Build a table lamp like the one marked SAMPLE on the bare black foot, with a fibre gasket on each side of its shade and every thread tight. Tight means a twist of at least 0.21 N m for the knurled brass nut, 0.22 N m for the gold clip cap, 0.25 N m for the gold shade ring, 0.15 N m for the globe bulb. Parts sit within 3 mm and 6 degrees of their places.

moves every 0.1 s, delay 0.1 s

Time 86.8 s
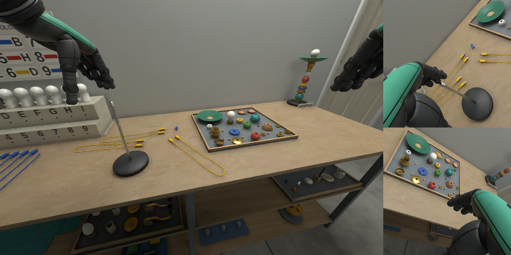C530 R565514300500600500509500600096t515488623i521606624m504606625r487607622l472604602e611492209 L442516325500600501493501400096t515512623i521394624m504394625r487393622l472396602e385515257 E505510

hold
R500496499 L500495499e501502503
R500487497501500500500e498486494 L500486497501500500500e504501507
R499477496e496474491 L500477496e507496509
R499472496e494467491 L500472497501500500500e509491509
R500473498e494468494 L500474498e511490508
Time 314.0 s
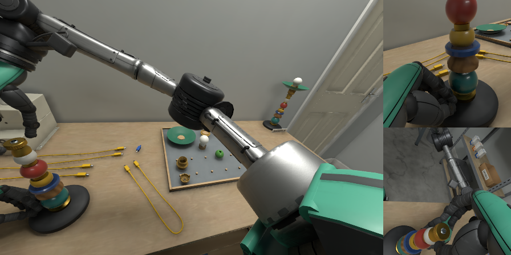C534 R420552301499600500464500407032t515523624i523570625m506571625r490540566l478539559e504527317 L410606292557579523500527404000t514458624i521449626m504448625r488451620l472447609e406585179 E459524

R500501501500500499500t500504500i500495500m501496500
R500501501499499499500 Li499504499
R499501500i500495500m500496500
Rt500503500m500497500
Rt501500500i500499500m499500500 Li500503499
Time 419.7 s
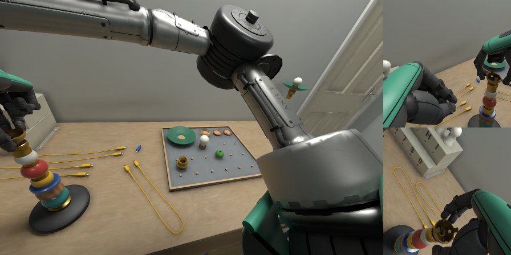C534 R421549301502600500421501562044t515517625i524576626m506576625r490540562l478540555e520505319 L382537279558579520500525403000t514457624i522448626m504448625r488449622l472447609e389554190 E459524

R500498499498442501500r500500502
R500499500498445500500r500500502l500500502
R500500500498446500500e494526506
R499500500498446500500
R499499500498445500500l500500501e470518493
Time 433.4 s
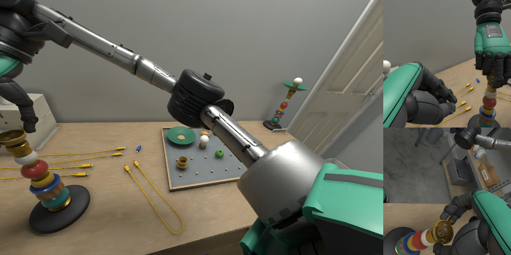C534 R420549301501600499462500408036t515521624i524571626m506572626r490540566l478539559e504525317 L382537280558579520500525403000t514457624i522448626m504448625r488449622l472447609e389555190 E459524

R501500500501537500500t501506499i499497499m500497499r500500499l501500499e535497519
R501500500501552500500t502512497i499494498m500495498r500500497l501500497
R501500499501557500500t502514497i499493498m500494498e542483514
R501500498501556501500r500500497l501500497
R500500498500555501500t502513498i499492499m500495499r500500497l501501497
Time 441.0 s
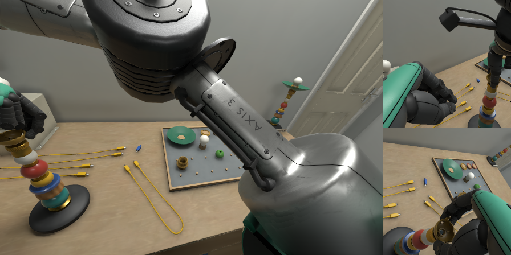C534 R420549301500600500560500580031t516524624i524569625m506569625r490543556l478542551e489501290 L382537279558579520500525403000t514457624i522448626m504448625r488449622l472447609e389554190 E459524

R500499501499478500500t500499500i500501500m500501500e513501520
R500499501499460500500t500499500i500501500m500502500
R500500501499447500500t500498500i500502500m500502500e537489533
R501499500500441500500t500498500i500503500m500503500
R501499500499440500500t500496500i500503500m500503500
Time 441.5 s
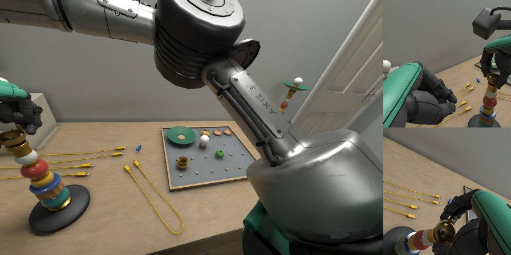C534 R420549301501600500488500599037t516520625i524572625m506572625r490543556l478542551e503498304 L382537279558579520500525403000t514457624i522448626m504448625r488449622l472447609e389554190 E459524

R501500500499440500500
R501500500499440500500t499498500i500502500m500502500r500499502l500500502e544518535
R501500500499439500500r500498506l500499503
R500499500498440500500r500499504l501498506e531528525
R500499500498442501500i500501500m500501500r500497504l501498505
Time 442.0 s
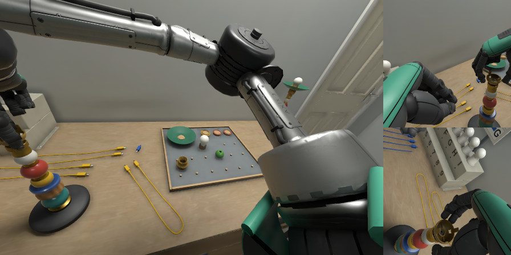C534 R420549301502600501406501533042t516518624i524575625m506575625r490541561l478540554e522509321 L382537279558579520500525403000t514457624i522448626m504448625r488449622l472447609e389554189 E459524

R500499500498444501500r500498504l500500503
R500500500498446500500r500499504l500500502e493526506
R499499501498447500500r500501503l500500502
R499499500498445500500e469519493
R500500500498442500500
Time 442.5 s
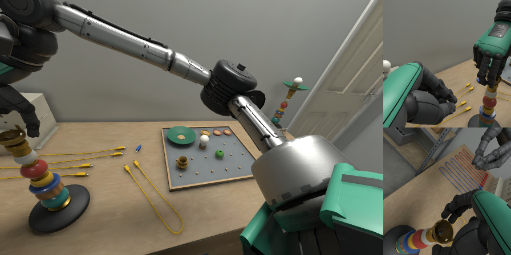C534 R420549301501600501421501439043t516518624i524576625m506576625r490540566l478540559e517522323 L382537279558579520500525403000t514457624i522448626m504448625r488449622l472447609e389554189 E459524

R500499499498451500500
R500501498499466500500
R500500499500482500500
hold
hold
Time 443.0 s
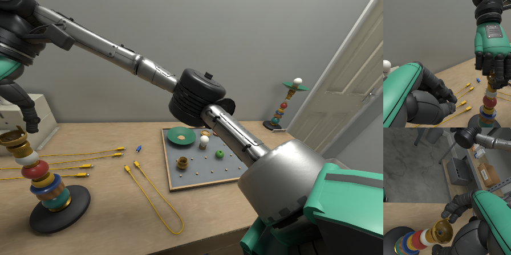C534 R420550301500600500464500407043t516518624i524576625m506576625r490540566l478540559e504525317 L382537280558579520500525403000t514457624i522448626m504448625r488449622l472447609e389554190 E459524

hold
hold
Rt499505500i500496500m500496500
R501500500500499500500m500495500
Rt500505500i500496500
Rt500501500i500501500m500500501
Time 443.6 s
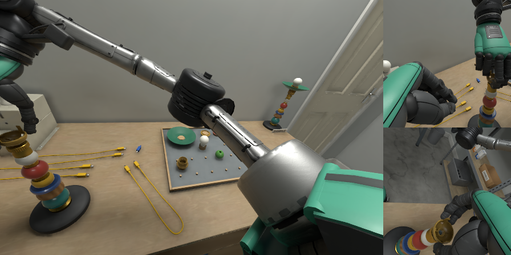C534 R420550301500600500464500407036t515521625i524572625m506572625r490540566l478540559e504525317 L382537280558579520500525403000t514457624i522448626m504448625r488449622l472447609e389554190 E459524

Rt501505499i500499500m500499500r500500499
Rt501511498i499496500m500496499r500500497l500500498
Rt501514497i499493499m500494498l501500497
Rr500500497
Rt501514497i500493499m500493498r500500497l501501498
Rl500500498
Rr500500497l500500498
R500499500500506500500t502513497m500495499l500500498
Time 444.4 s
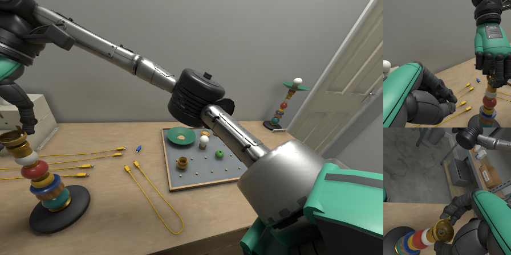C534 R420550301500600500464500407031t515524624i524570625m506570625r490540561l479540555e504525317 L382537280558579520500525403000t514457624i522448626m504448625r488449622l472447609e389554190 E459524

R500499500500514500500t501512498i499495499m500496499r500501497l500501498e513497508
R501499500500529500500t501510498i499496499l500501498
R501500499501547499500t501509498m499497499r500501498l500501498
R501500499501556500500t502508498i499497499r500501498e543485516
R501501500500557501500m500498499
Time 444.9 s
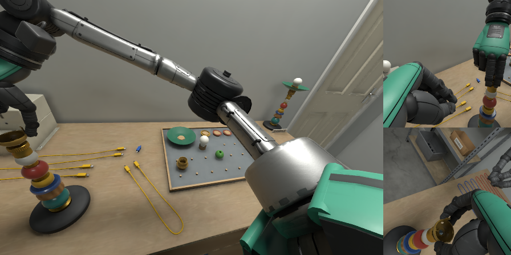C534 R420550301502600501422502437032t514524624i524570625m506570625r490541557l478541552e514523322 L382537280558579520500525403000t514457624i522448626m504448625r488449622l472447609e389554189 E459524

R501501500500555501500m500497499r499501500e524469500
R500501499501554500500t502511498i499495499m500495499
R500501499501554500500t502514497i499493499m500494499r500501500
R500501500501556500500r500501499
R500502500501559500500e476468475
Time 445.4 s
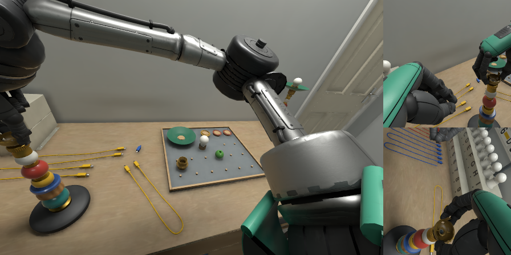C534 R421549301500600499409501541031t514525624i524571625m506571625r490543557l478541551e523505320 L382537280558579520500525403000t514457624i522448626m504448625r488449622l472447609e389554190 E459524

R500502500502561499500
R500501500502561499500t502513497
R500501500501561499500t502512498i499494499e454489463
R500501500501561499500
R500501499501561499500t502511498m500496499e450515467
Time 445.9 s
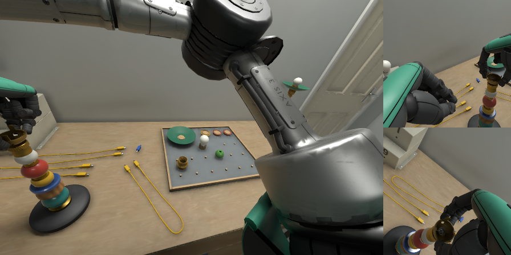C534 R421549301499600499486501599031t515524624i524570625m506570625r490543556l478541551e508496306 L382537279558579520500525403000t514457624i522448626m504448625r488449622l472447609e389554190 E459524

R500501499501557498500t502511498i500496499
R501502499500543498500t502509498m500497499
R501502499500527498500i500497499
R501501499500513499500t502508498
Rt502510498i499496499
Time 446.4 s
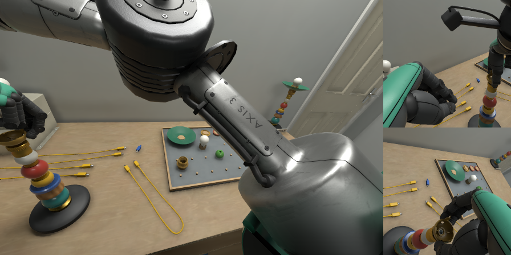C534 R421549301500600500560500580032t515524624i524571625m507570625r490543556l478541551e489501291 L382537280558579520500525403000t514457624i522448626m504448625r488449622l472447609e389554190 E459524

Rt502512498i499494499m499495499
Rt502514497i499493499m499494498
Rt502512498i499494499m500495499
R501501500500493499500t501505499i500498499m500498499
R501501501499484499500t500499500i500501500m501501500e509501514
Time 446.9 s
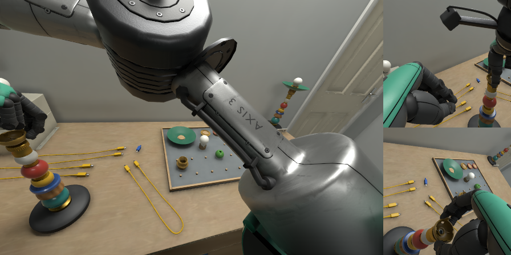C534 R421549301500600500557500582031t516524624i524571625m506570625r490543556l478541551e490501291 L382537280558579520500525403000t514457624i522448626m504448625r488449622l472447609e389554190 E459524

R500501501499467500500t499499500i500502500m500502500e519501527
R500501502499451500500t499498500i500502500m500503500e533490531
R501499501499442500500t499498500i500503500m500503500
R502498499499440500500t500497500i500503500m500503500
R502499499499440500500i500501500
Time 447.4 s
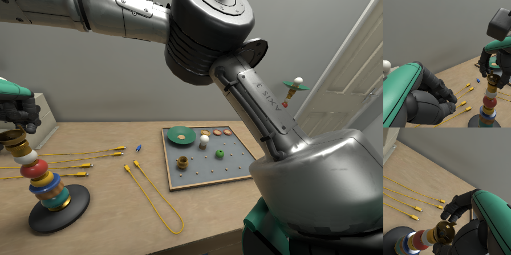C534 R420549301500600499486501599038t515520624i524574625m506573625r490543556l478541551e502498303 L382536279558579520500525403000t514457624i522448626m504448625r488449622l472447609e389554190 E459524

R501499500499439500500t500498500i500501500m500502500r500499501l500499501
R500499500499439500500r500498504l500499504e540521531
R500499500499440500500l500499503
R500499500499441501500i500501500r500499507l501498503
R500499501498443501500l501498503e509532515
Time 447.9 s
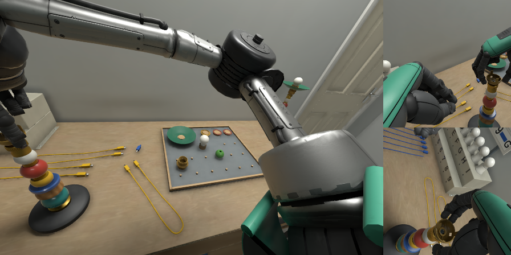C534 R421549300501600501402501521042t515518624i524575625m506576625r490541561l478540555e524511322 L382536279558579520500525403000t514457624i522448626m504448625r488449622l472447609e389554190 E459524

R500499501498445500500r500500504l501499503
R499499501498447500500t500499500r500500502e488522502
R499500500498446500500r500500502l500500502
R499498500498443501500
R500499500498446501500
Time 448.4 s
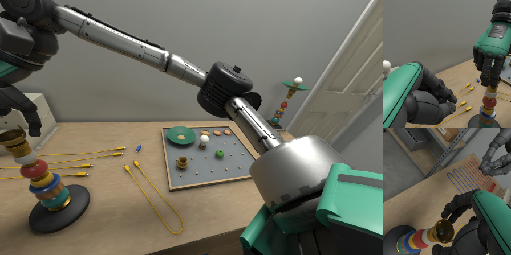C534 R421549301501600501430501429043t515518624i524576625m506576625r490540566l478538559e514523322 L382537279558579520500525403000t514457624i522448626m504448625r488449622l472447609e389554190 E459524

R500500499499460500500e465503482
R500500499499476499500l501501501
R501499499500489499500
hold
R500500500500500500500
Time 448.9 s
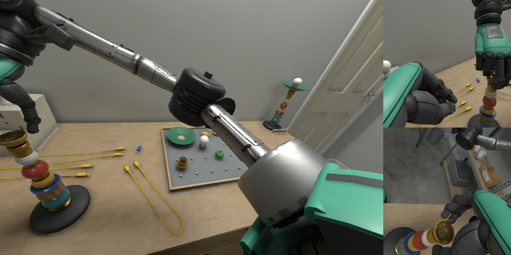C534 R421550301500600500465500406043t515518624i524576625m506576625r490540566l479539560e504525317 L382537280558579520500525403000t514457624i522448626m504448625r488449622l472447609e389554190 E459524

hold
Rt500502500i500498500m500498500
R500499500t500505500i500496500m500495500
R500499500500501500500i500496500
Rt500504500i500496500m500495500
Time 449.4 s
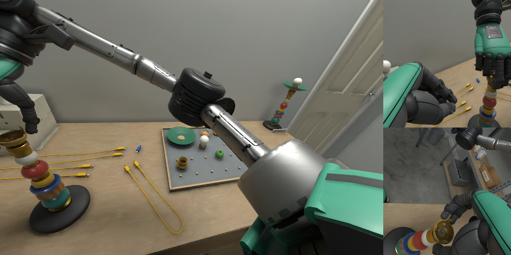C534 R420550301500600500464500407036t515521624i524572625m506572625r490540566l479539560e504525317 L382537280558579520500525403000t514457624i522448626m504448625r488449622l472447609e389554190 E459524

Rt500499500i500496500m500495500
Ri500496500m500495500
Rt500501500i500501500m500499500
Rt501514498i499496499m500495498r500500498l500500499
Rt502527493i498490497m499489495r500500497l500500497
Rt503535488i498484496m499483493
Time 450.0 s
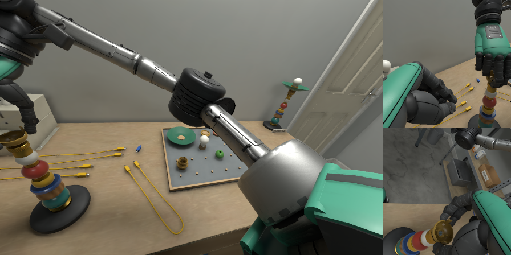C534 R420550301500600500464500407033t515522624i524570625m506569625r490540566l479539560e504525317 L382537280558579520500525403000t514457624i522448626m504448625r488449622l472447609e389554190 E459524

Rt502531489i498485496m499484494r500500497l501500497
Rt501523493i499488497m500487495r500500497
Rl501501498
Rr500500497l500500498
R500500500500505500500t501524493m500487496l500500498
